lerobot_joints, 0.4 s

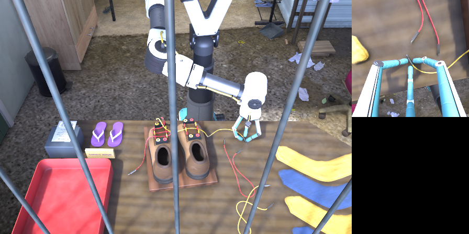R joints 80 11 -103 79 -98 73 34, 490 85 813, 0 0 -100, -81 -58 0, 16, tips 0 -14 199, 13 7 199, -12 7 199. Torso joints 398. Base. Camera 1298 -305 1835, -69 8 -72, 14 99 -2
{"j1.pos": 80.3, "j2.pos": 11.0, "j3.pos": -102.8, "j4.pos": 78.5, "j5.pos": -98.0, "j6.pos": 73.4, "j7.pos": 34.4, "grip.pos": 9, "thumb_x.pos": 0.0, "thumb_y.pos": -14.4, "thumb_z.pos": 199.3, "index_x.pos": 12.9, "index_y.pos": 7.3, "index_z.pos": 199.4, "middle_x.pos": -12.4, "middle_y.pos": 7.4, "middle_z.pos": 199.4, "t1.pos": 398.3, "forward.pos": 0.0, "left.pos": 0.0, "turn_left.pos": 0.0}

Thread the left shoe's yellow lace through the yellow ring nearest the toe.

{"j1.pos": 80.2, "j2.pos": 10.9, "j3.pos": -102.9, "j4.pos": 78.4, "j5.pos": -98.2, "j6.pos": 73.2, "j7.pos": 34.4, "grip.pos": 5, "thumb_x.pos": 0.0, "thumb_y.pos": -10.1, "thumb_z.pos": 199.3, "index_x.pos": 8.8, "index_y.pos": 5.3, "index_z.pos": 199.2, "middle_x.pos": -8.4, "middle_y.pos": 5.4, "middle_z.pos": 199.2, "t1.pos": 398.3, "forward.pos": 0.0, "left.pos": 0.1, "turn_left.pos": 0.0}
